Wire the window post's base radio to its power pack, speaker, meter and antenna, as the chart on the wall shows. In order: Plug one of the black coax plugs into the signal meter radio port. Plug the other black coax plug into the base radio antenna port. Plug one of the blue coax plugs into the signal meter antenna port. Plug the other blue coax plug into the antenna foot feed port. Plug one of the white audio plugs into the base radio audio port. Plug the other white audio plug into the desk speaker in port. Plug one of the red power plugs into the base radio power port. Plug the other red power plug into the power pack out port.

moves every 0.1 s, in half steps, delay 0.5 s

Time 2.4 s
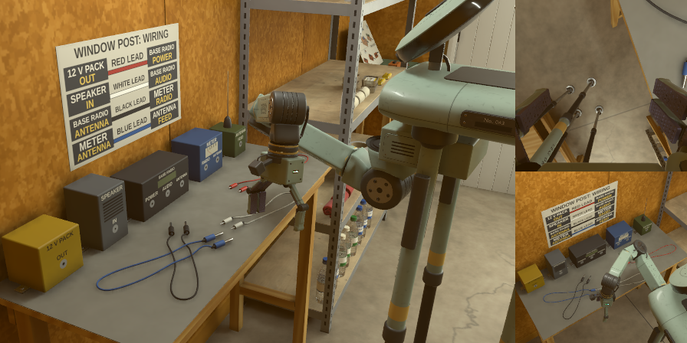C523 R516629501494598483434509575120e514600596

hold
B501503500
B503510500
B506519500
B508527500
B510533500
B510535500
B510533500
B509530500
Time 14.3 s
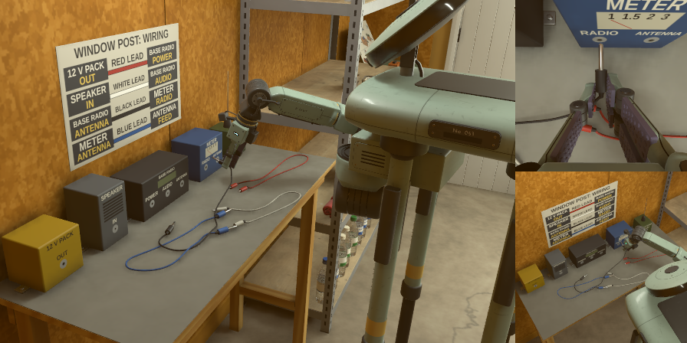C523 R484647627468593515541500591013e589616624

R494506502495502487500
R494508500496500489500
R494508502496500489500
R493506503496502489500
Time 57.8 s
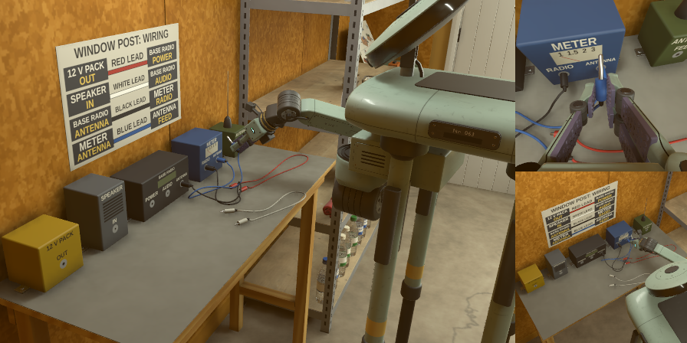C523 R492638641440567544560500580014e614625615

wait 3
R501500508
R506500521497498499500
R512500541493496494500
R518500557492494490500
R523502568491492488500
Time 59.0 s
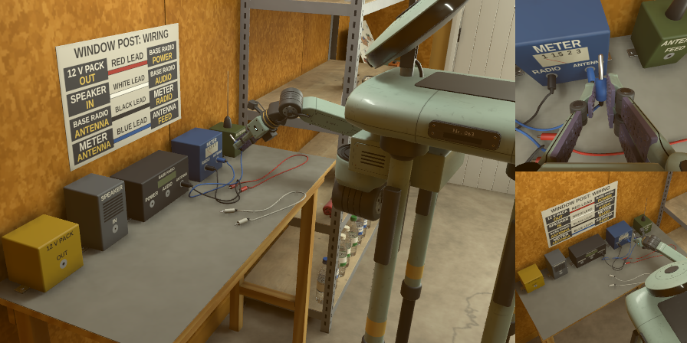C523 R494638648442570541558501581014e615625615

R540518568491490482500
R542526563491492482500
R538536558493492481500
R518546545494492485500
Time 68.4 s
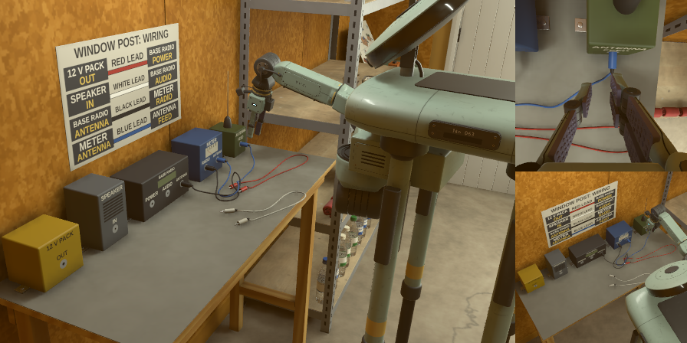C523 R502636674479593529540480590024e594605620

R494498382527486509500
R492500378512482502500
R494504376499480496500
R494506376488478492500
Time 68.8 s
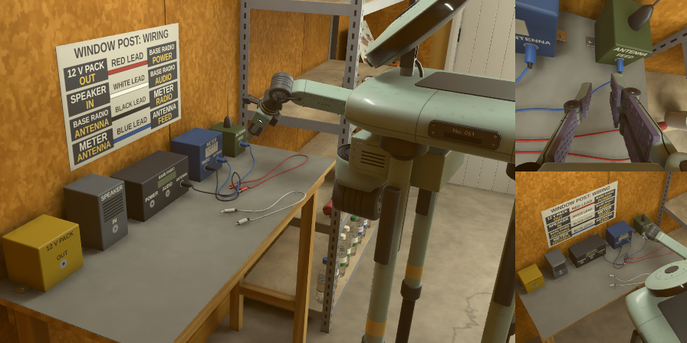C523 R502634657464570561542453578024e613607613

R494508386479478485500
R494508403466478475500
R496508415455476468500
R496508415451472468500
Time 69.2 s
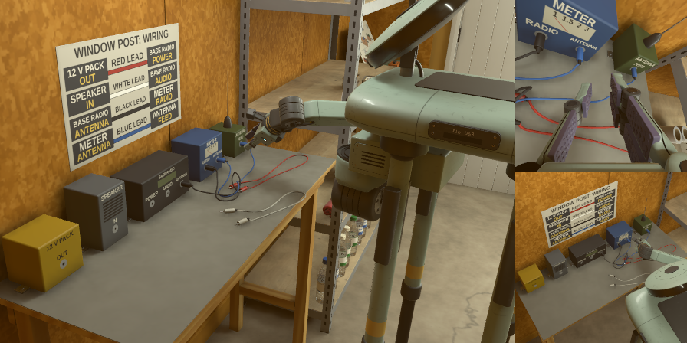C523 R501633631453561564534445577024e618606610

R497508411452470472500
R495512401452470476500
R495520396457470483500
R496538403467474492500
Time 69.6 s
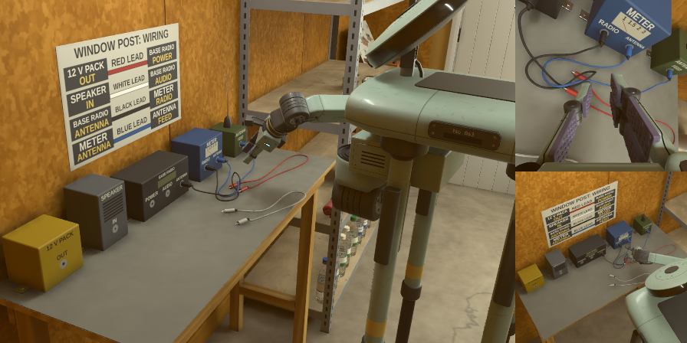C523 R500635609456580541513460591024e612602612

R496548426480480497500
R498546462489488500500
R497534488
hold
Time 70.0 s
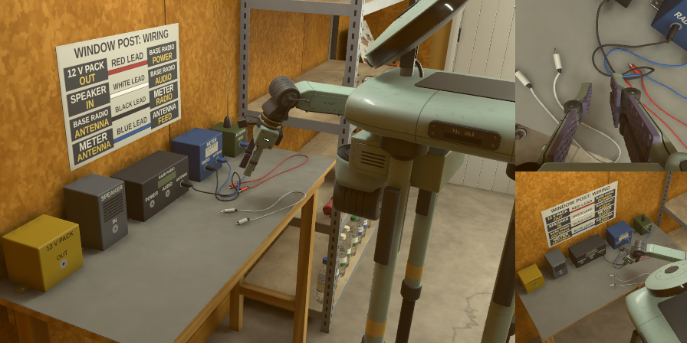C523 R500638589466594505489491599024e603604617

R500502500498498501500
hold
hold
hold
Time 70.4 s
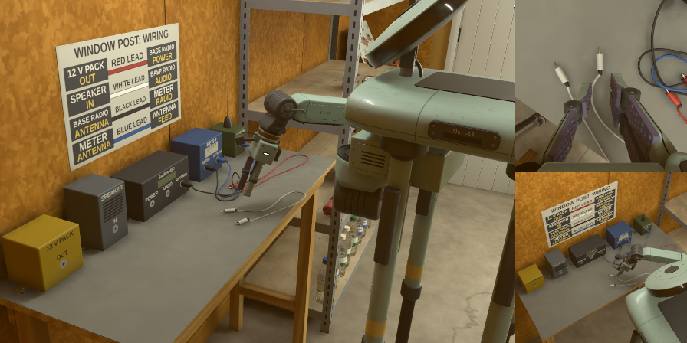C523 R499647579467594493480500598024e600610620

R496502500501500497500
R488504498502500493500
R476508494503498486500
R467512492504498479500
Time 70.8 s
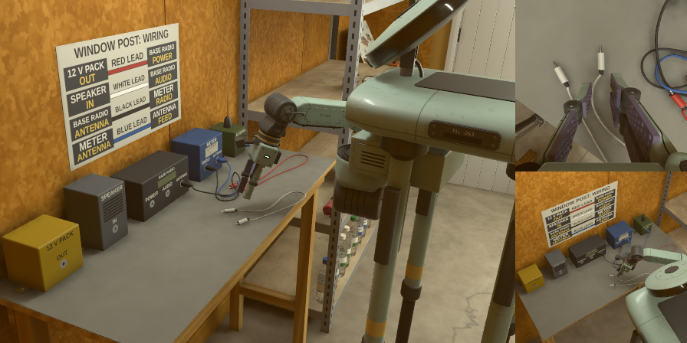C523 R499648579466594492479500598024e601611620

R464520491507496474500
R469528493508496471500
R481538497506498478500
R495540498504500488500
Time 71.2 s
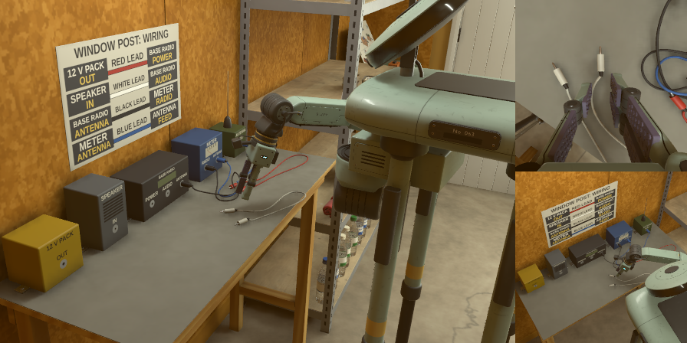C523 R497649579471596493478501598024e595607621

R502530499
R500518500
R500510500500500500500
hold
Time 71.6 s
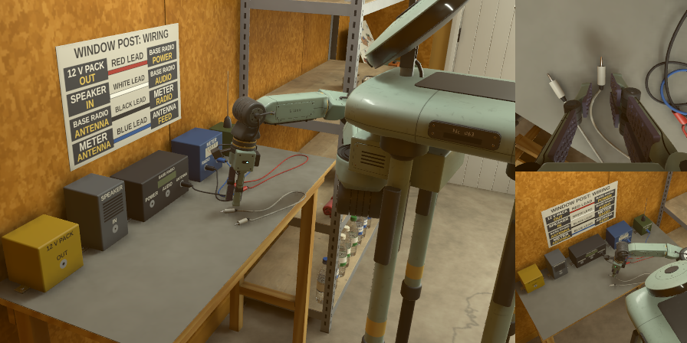C523 R491655577490599497476500597024e576599622

hold
R500500500500500500476
hold
hold
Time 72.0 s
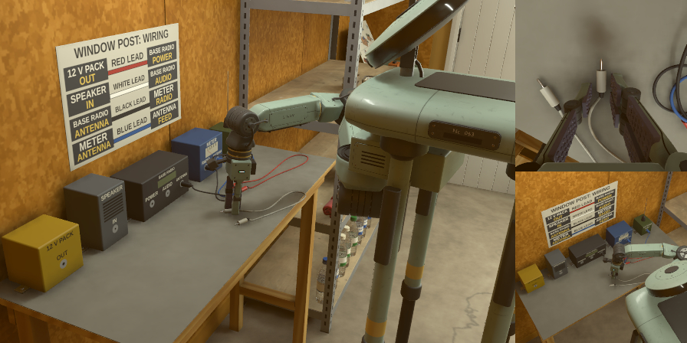C523 R491659577492600498476500597024e574600623

hold
hold
hold
hold
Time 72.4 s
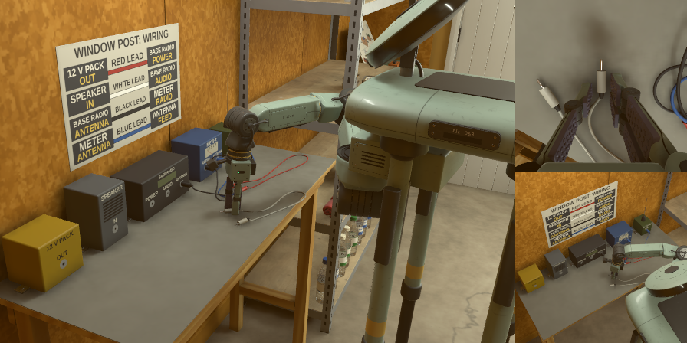C523 R491659577493600498476500597018e574600623

hold
hold
hold
R500486500
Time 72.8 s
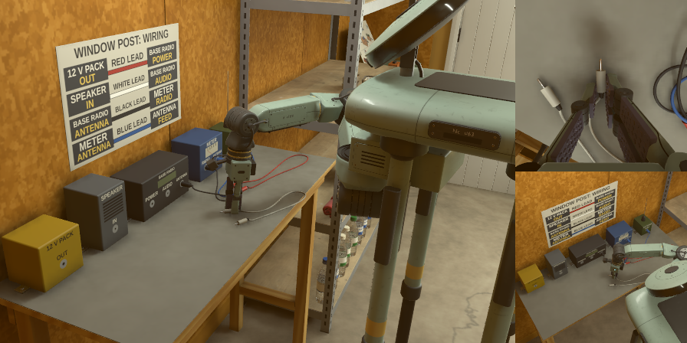C523 R491659577493600498476500597011e574600623

R500470500501500502500
R498446501502510510500
R491432499504520520500
R474434495507528529500e514496497
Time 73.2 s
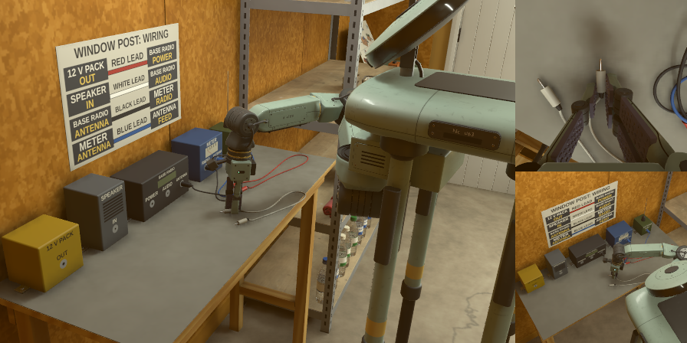C523 R491659577493600498476500597011e574600623

R453446491508534536500e494502502
R435470487501538536500e478494500
R423490485498538533500e457500504
R416512490496540527500e435516509
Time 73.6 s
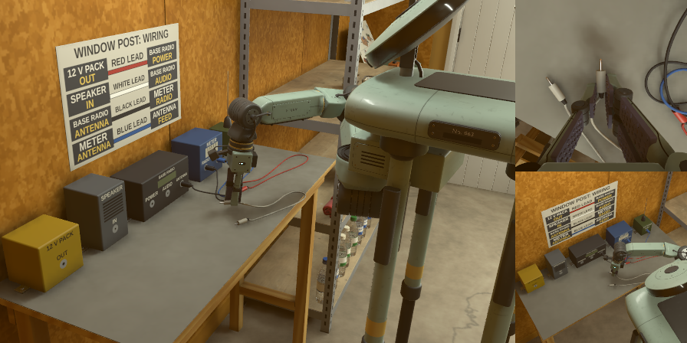C523 R490649577485599500483497599011e578596621

R414526500493540520500e426510504
R422540514492536507500
R434544524494530496500
R451538522496522495500
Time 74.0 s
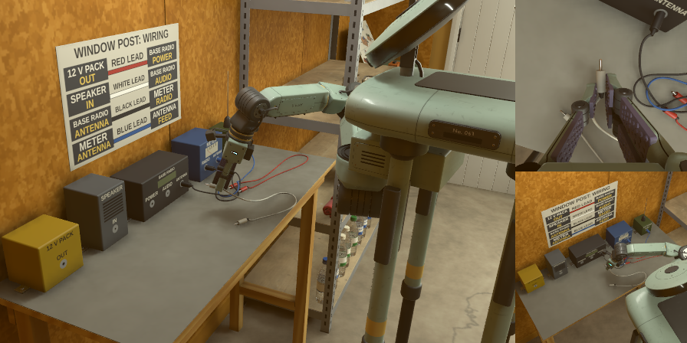C523 R477641575463592510512494599011e573595621

R469522514
R484510509
R495504504
hold
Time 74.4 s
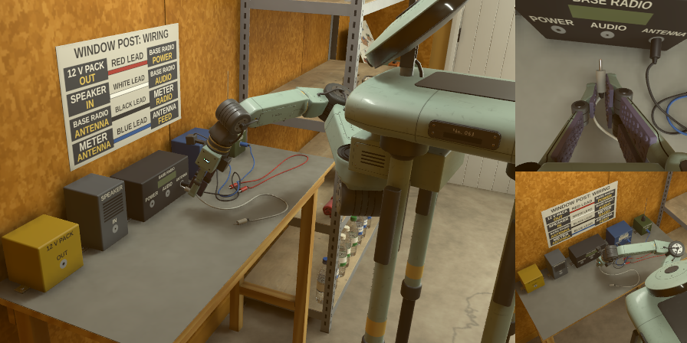C523 R461649577461590516538500593011e557596621

hold
R500500500499502498500
R498500501496502491500
R496498501491502484500
